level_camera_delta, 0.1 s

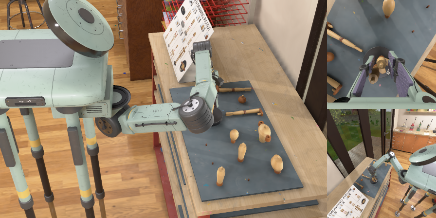R 203 1203 1391, 19 95 -23, -77 0 -64, 36. Base. Camera 1293, 0 66 75, 100 -1 0

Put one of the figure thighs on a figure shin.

R497483504 B500500500
